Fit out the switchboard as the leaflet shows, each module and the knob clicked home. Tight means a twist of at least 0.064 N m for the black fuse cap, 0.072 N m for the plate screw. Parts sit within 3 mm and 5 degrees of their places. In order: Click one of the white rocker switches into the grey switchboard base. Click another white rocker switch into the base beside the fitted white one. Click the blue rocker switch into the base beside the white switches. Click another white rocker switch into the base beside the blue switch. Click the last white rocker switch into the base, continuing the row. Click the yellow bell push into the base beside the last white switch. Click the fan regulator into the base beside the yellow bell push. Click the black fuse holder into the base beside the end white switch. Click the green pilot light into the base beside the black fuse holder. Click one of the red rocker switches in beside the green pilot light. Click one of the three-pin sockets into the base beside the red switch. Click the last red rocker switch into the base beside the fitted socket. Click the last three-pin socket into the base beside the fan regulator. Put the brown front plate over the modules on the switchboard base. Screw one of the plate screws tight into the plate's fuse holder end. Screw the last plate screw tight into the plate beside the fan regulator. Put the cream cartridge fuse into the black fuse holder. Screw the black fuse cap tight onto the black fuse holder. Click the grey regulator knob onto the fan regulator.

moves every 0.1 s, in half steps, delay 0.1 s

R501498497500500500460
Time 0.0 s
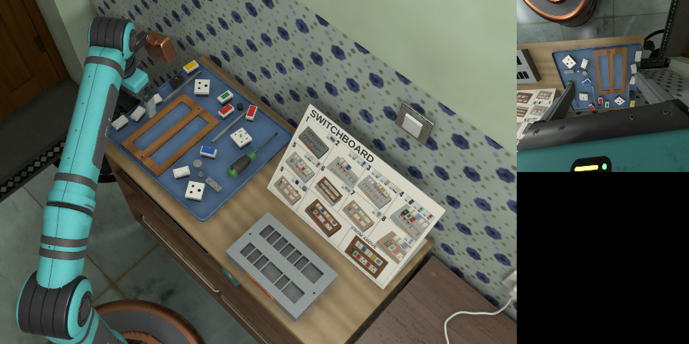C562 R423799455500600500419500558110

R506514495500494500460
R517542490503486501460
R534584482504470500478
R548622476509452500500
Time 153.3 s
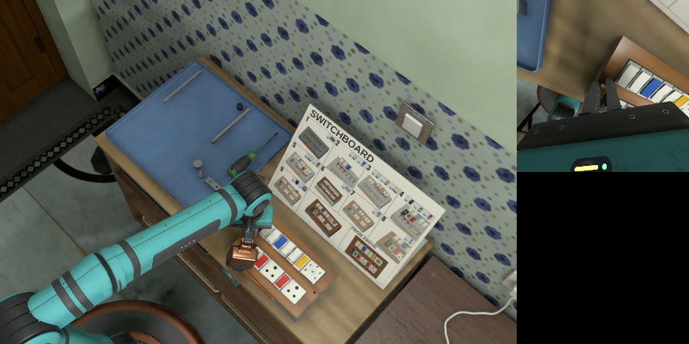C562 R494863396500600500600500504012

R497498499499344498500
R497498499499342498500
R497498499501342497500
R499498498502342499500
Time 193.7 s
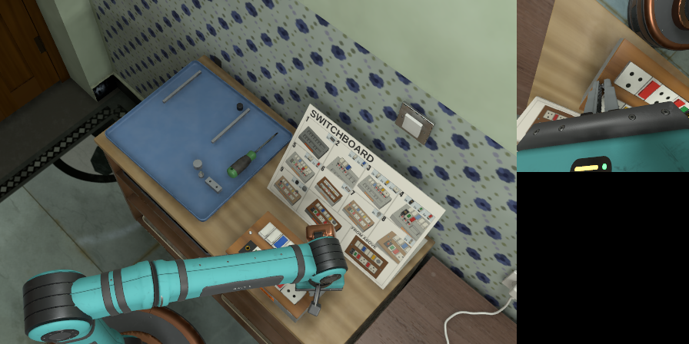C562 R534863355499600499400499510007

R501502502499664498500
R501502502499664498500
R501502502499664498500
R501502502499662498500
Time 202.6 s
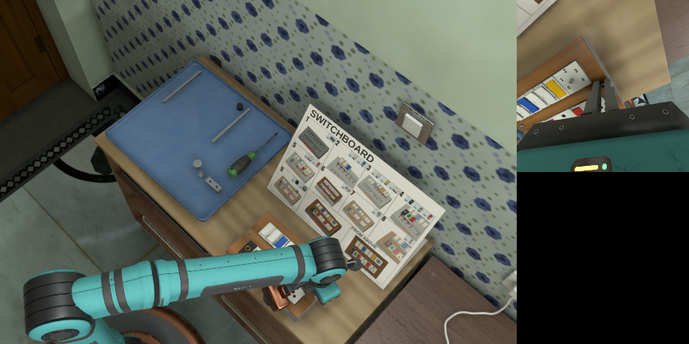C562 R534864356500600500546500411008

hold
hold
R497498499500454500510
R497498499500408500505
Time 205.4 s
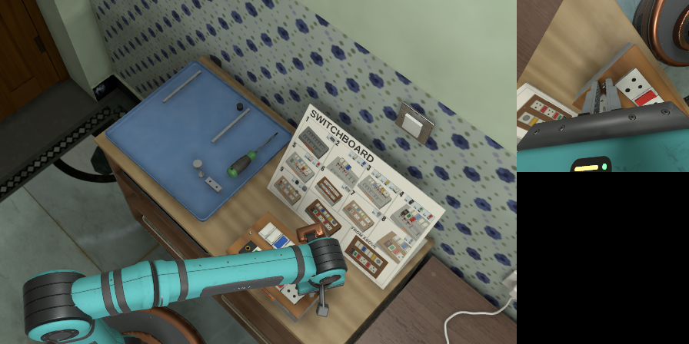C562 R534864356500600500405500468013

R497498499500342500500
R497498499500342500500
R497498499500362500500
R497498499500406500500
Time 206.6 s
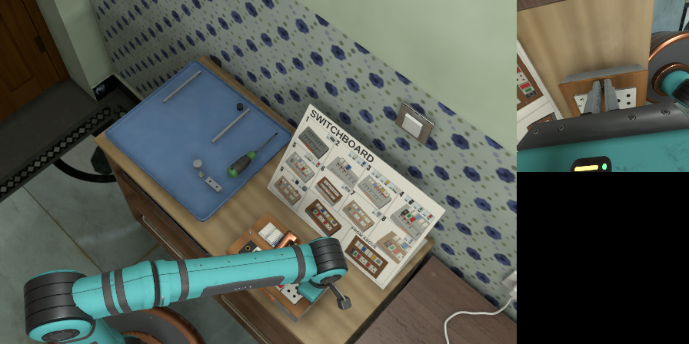C562 R534864356500600500427499432008

R498498501501658497500
R498498501502658499500
R498498501499656498500
R501498502499656498500
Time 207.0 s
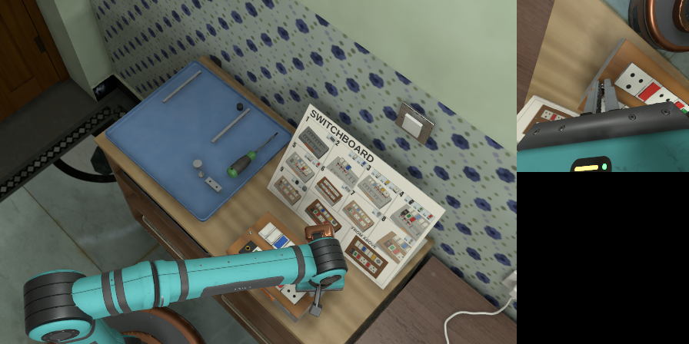C562 R534864356499600500400499506008

R501498502499656498500
R501496502501658497500
R500498500501658497500
R500498500501658497500
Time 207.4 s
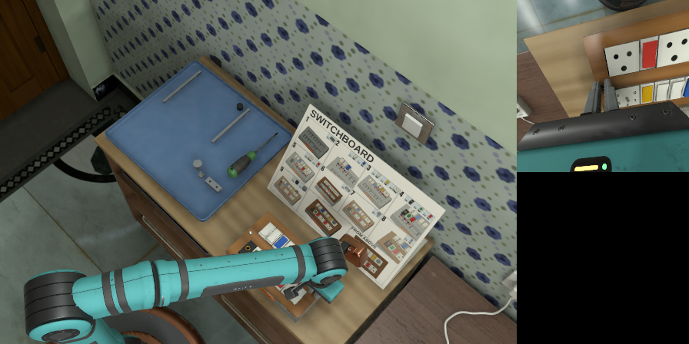C562 R534864356499600500436500576008

R500498500499658498500
R500496500499658498500
R500496500499658498500
R500498500499658498500
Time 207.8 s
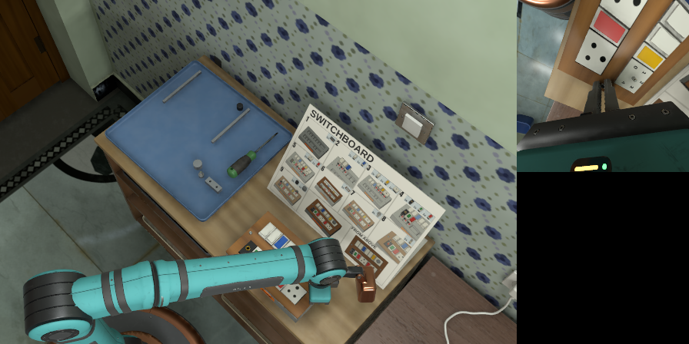C562 R534864356499600501501499600008

R500498500499656498500
R499498498500656500500
R499498498500656500500
R499498498500658500500
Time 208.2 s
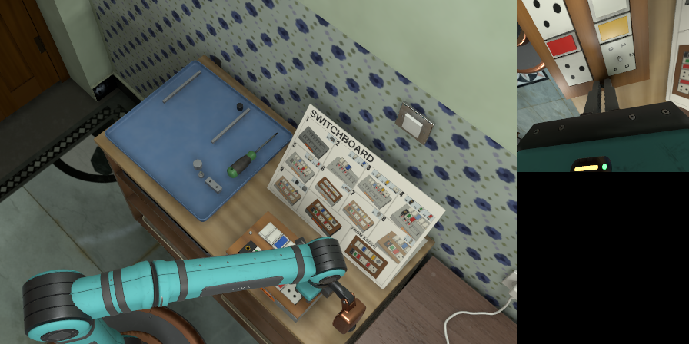C562 R534864356500600501580500560008

R499498498498658501500
R499498498498658501500
R499498498500658500500
R499498498500658500500
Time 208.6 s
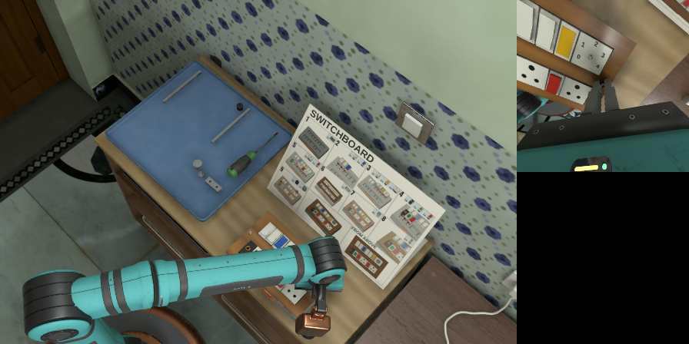C562 R534864356500600500599500483008

R499496498500654500500
R497496497501620502500
R497496499501576502500
hold
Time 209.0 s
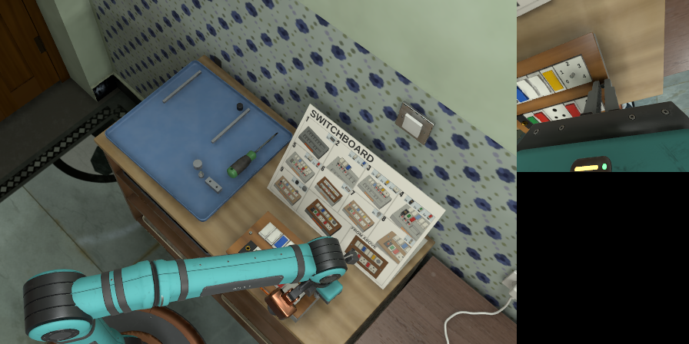C562 R534864356500600500558500418008

hold
hold
hold
R497496499500456500510
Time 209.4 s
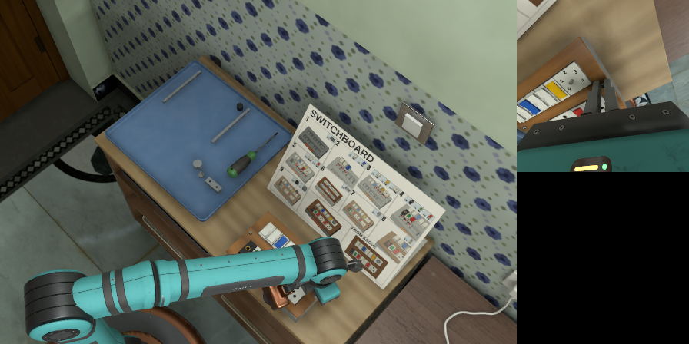C562 R534864356500600500544500410008

R497496499500410500505
R497498499500370500500
R496498500500350500500
R497498499500346500500
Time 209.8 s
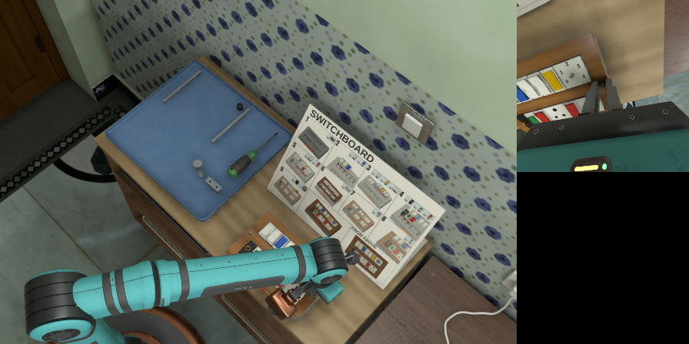C562 R535864356500600500571500429013

R497498499501344497500
R497496499501344497500
R497496499501342497500
R497496499499342498500
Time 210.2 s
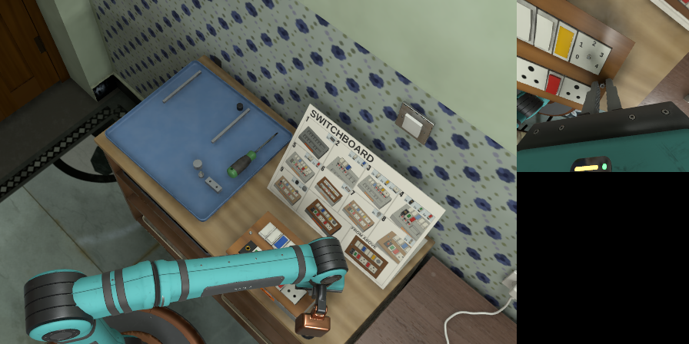C562 R534864356500600500600500501013

R498498501500342500500
R498498501500342500500
R498498501500342500500
R497498499500344500500
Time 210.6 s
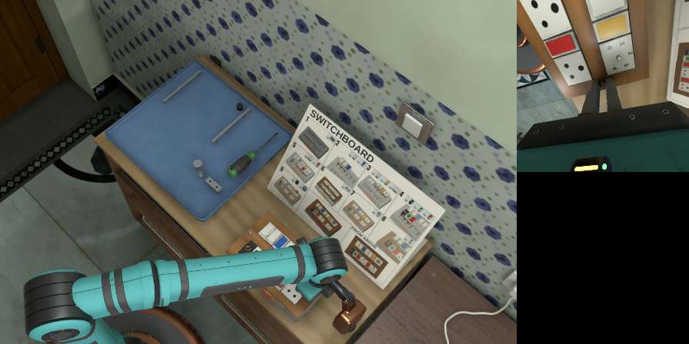C562 R534864356500600500568500574013

R497498499501344497500
R497498499502344499500
R497496499502342499500
R497496499500342500500
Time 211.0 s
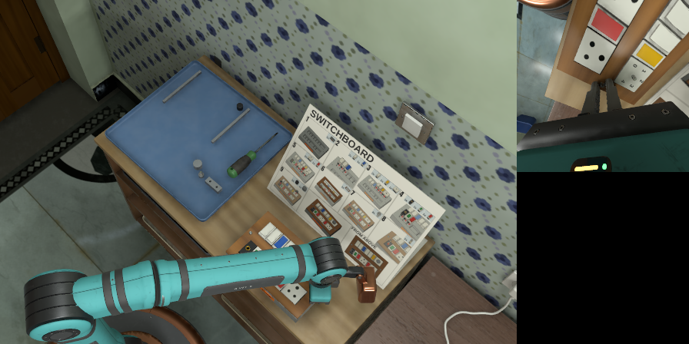C562 R535864356500600500493500600013

R497496499500342500500
R497498499500344500500
R497498499502344499500
R497498499502344499500
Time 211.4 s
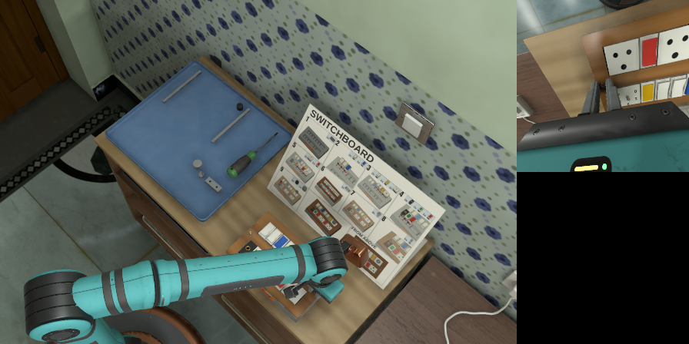C562 R534864356500600500429500571013

R497498499502342499500
R497496499500342500500
R498498501500342500500
R498498501500342500500
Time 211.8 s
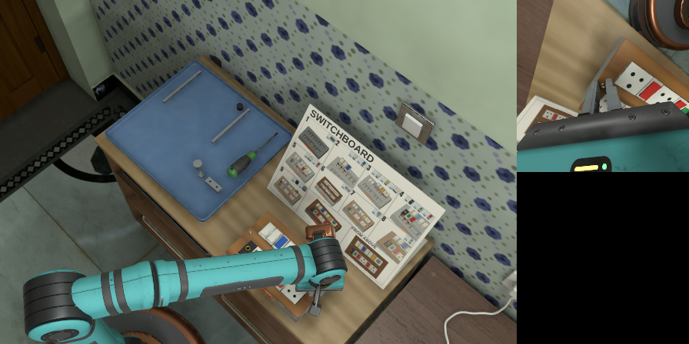C562 R534864356500600500401500488013

R498498501500344500500
R497498499500372500500
R497496499500416500487
R497496499500486500500
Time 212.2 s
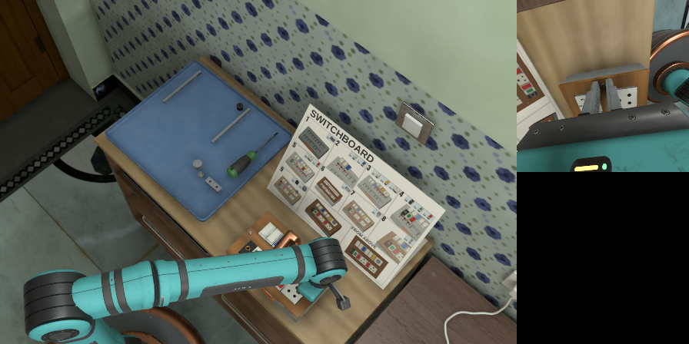C562 R534864356500600500439500420013

R497496499500556500500
R497496499500610500500
R497496499500640500500
R497496499500652500500
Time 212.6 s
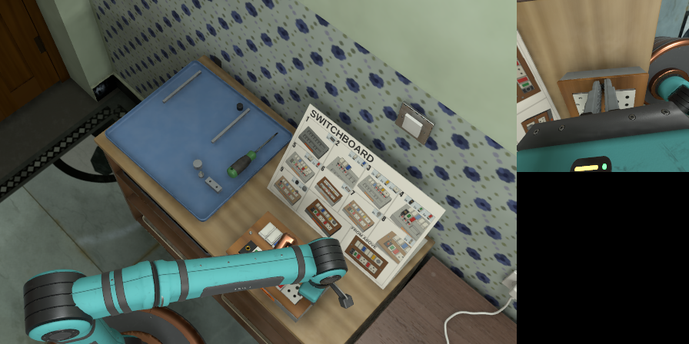C562 R534864356500600500434500425008

R498496501500654500500
R498496501500656500500
R500496500500656500500
R500496500500658500500
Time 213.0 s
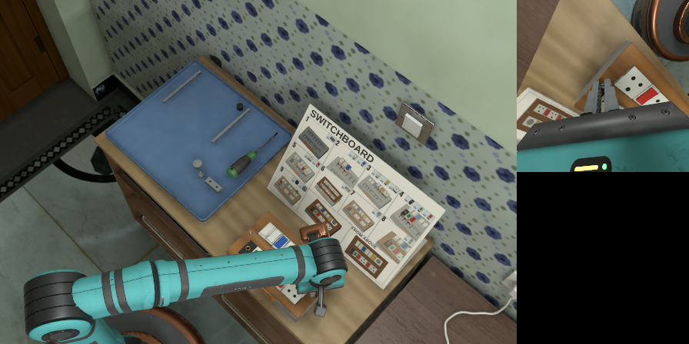C562 R534864356500600500400500494008

R500496500499658498500
R500496500499658498500
R500496500499656498500
R500498500499656498500
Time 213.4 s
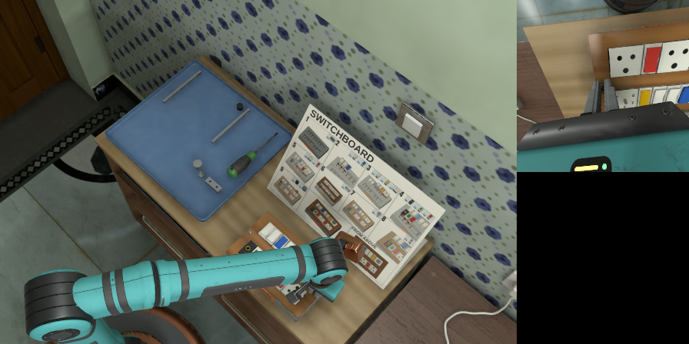C562 R534864356499600500427499569008

R500498500499656498500
R500496500499658498500
R499496498499658498500
R499496498499658498500
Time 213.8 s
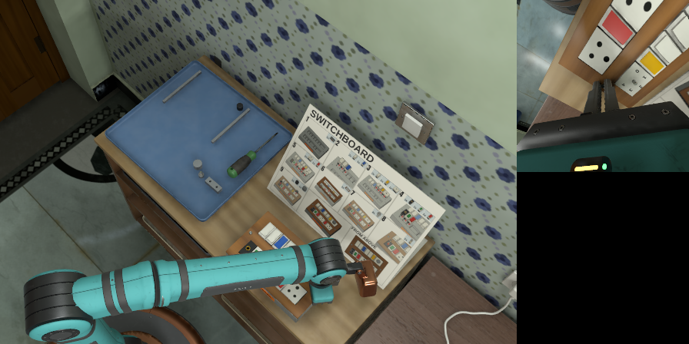C562 R534864356499600501499499600008

R499496498499656498500
R499496498498656501500
R499496498498656501500
R499496498498658501500
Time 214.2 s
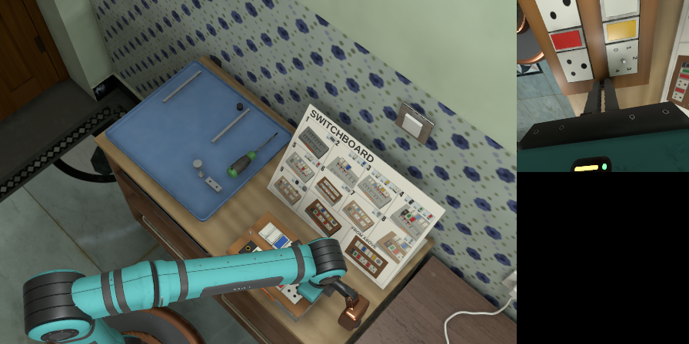C562 R534864356500600501572499569008

R499496498498658501500
R499496498500658500500
R499496498500658500500
R499496498500656500500
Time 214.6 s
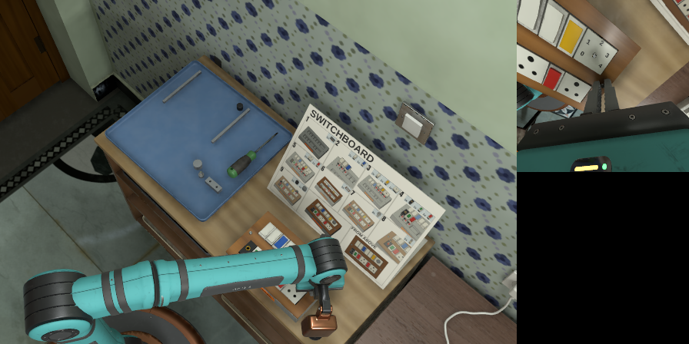C562 R534864356500600500600500505008

R499496498500656500500
R499496498500644500500
R499496498500604500500
hold
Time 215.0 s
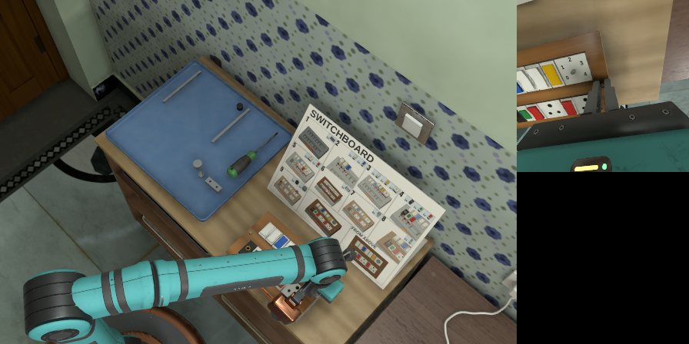C562 R534864356500600500566500425008

hold
R499496498500508500500
hold
hold
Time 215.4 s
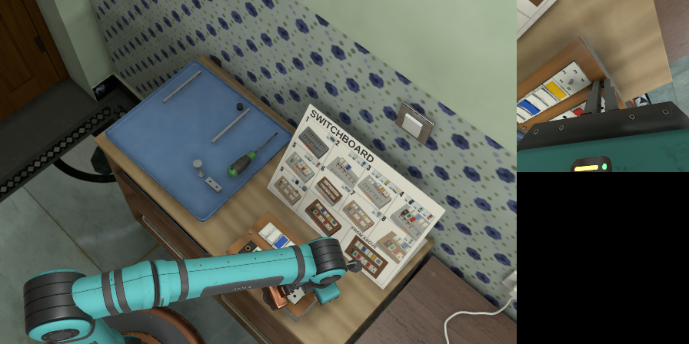C562 R534864356500600500544500410008

hold
R497496499500454500510
R499496498500408500505
R497498499500368500500
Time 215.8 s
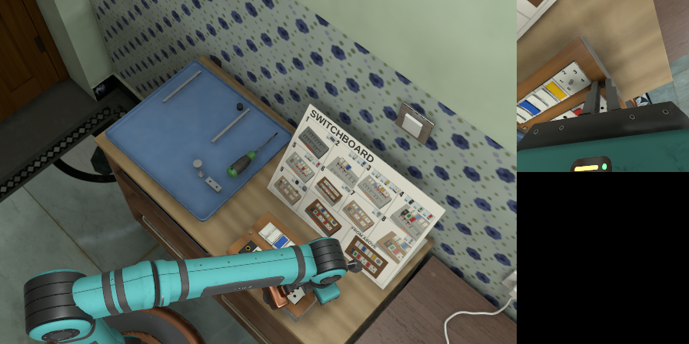C562 R535864356500600500546500411017

R496498500499350498500
R496498500499344498500
R497498499499344498500
R497498499500342500500
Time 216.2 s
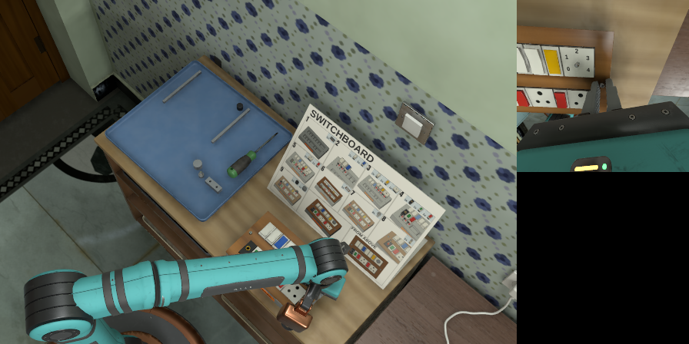C562 R535864356500600500592500462013

R498498501500344500500
R498498501500342500500
R498496501500344500500
R497496499501342497500
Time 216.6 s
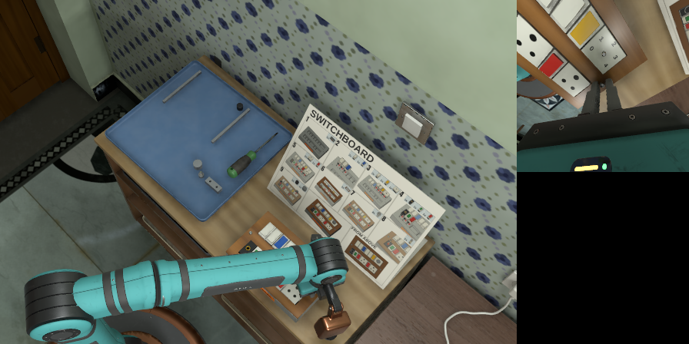C562 R535864356500600500595500531013

R497496499502342499500
R497498499502342499500
R497498499500344500500
R497498499499344498500
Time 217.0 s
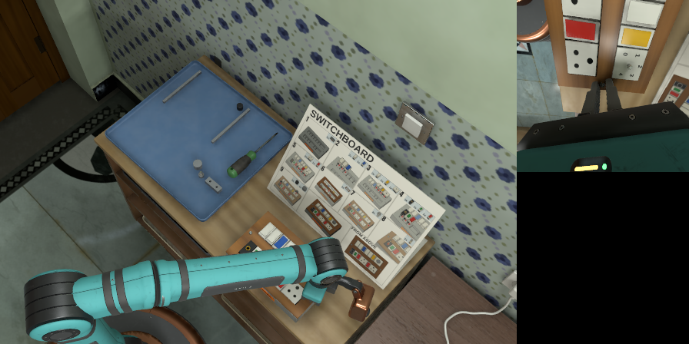C562 R535864356500600500533500594013

R497496499501344497500
R497496499502342499500
R497496499500342500500
R497498499500342500500
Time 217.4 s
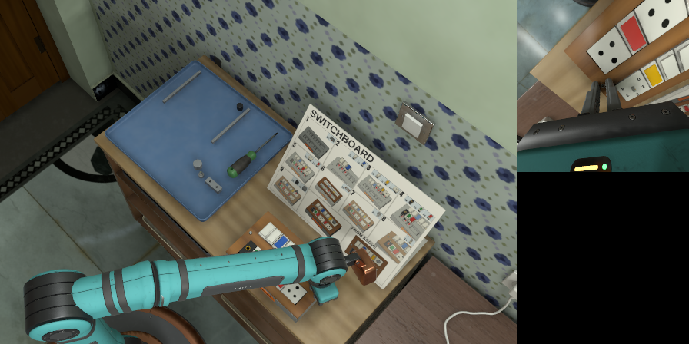C562 R535864356500600500454500589013

R497498499500342500500
R497498499500344500500
R497498499500344500500
R498498501500344500500
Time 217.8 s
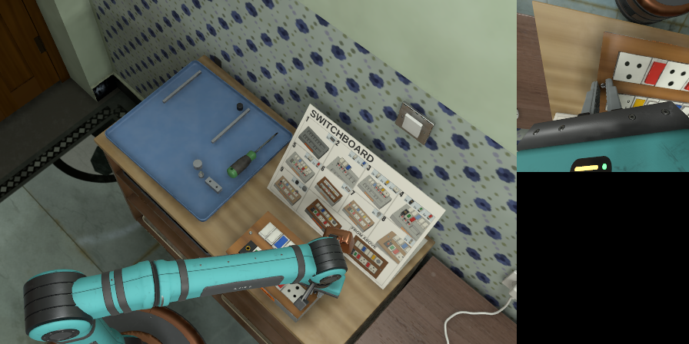C562 R535864356500600500407500537013

R498498501500342500500
R498496501500342500500
R497496499500342500500
R497496499500344500500
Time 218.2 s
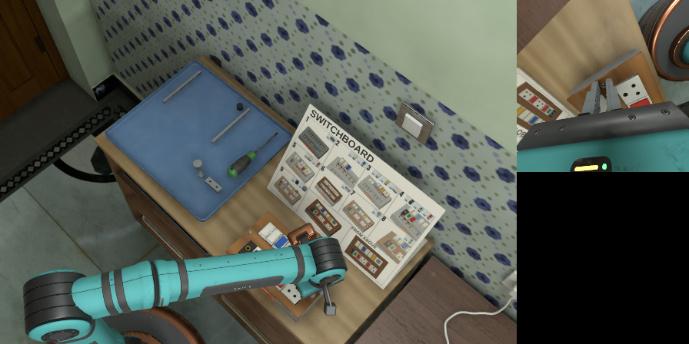C562 R535864356500600500414500449013

R497498499500344500500
R497498499500364500500
R497498499498406501500
R497498499498468501487
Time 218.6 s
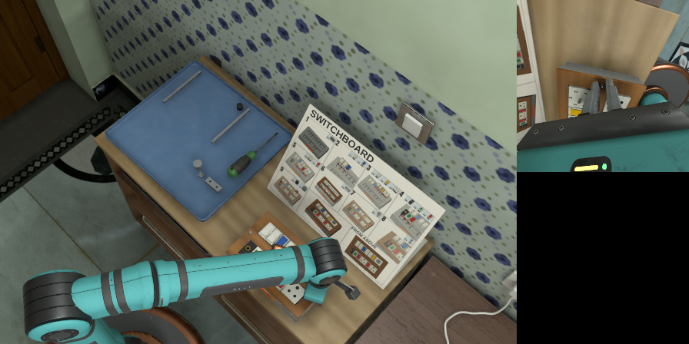C562 R535864356500600501476501403013

R498498501498542501500
R498498501500600500500
R498498501500636500500
R498498501500650500500
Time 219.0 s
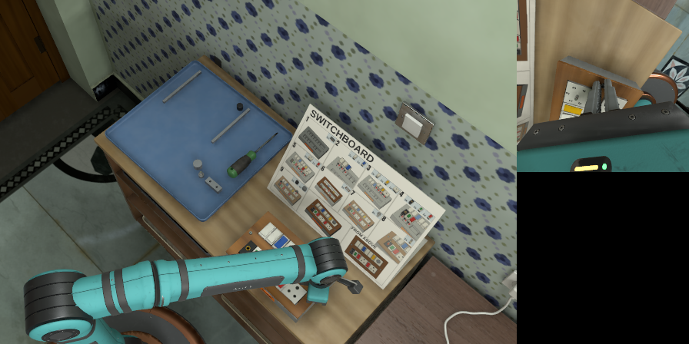C562 R534864356500600500476500403008

R498498501500656500500
R498498501502658499500
R498498501501658497500
R498498501501658497500
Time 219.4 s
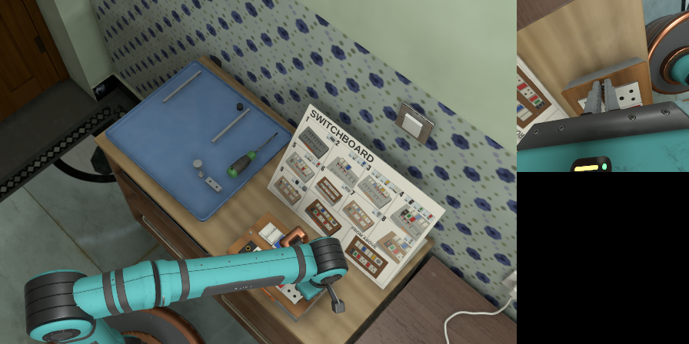C562 R534864356499600500415499448008

R498498501501658497500
R498498501501658497500
R498498501501658497500
R500498500499658498500
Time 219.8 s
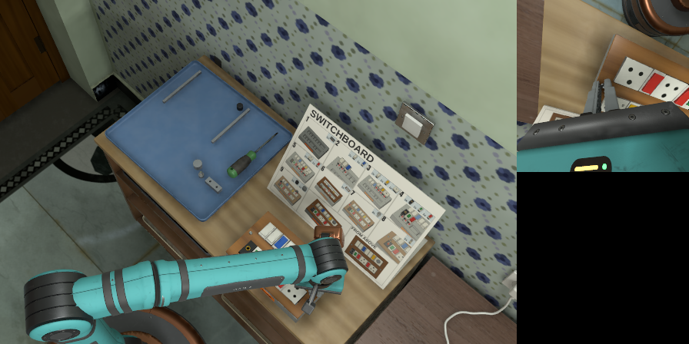C562 R534864356499600500404499526008

R500498500499658498500
R500498500499656498500
R500498500499656498500
R500498500499656498500
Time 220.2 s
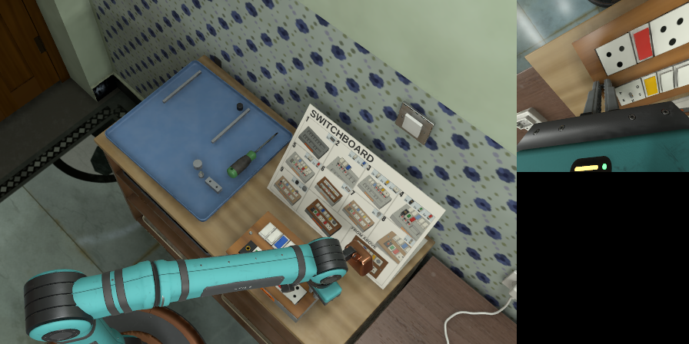C562 R534864356499600500444500583008

R500498500499658498500
R500498500499658498500
R500498500499658498500
R500498500499658498500
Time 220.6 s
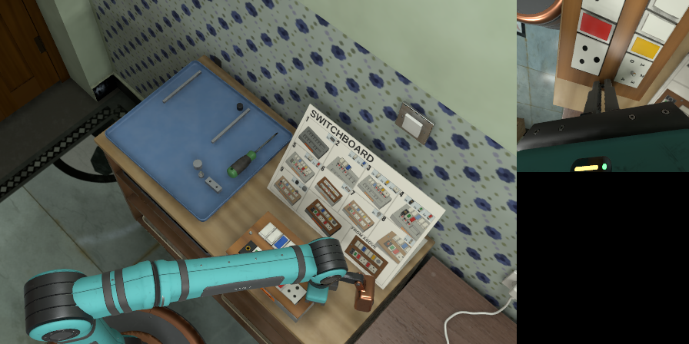C562 R534864356499600500521500598008

R500498500499658498500
R500498500499658498500
R499498498500658500500
R499498498500658500500
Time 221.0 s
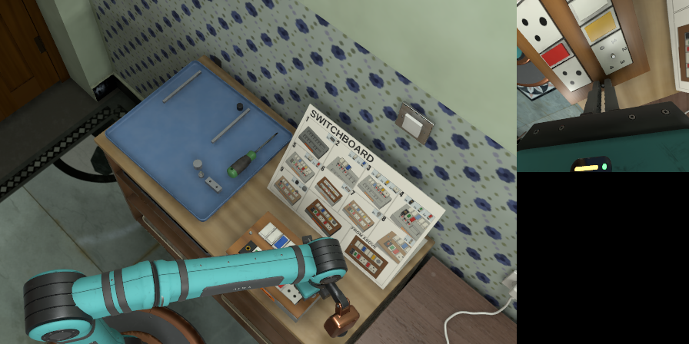C562 R534864356500600500586500552008

R499498498500658500500
R499498498500658500500
R499498498500658500500
R499498498500654500500
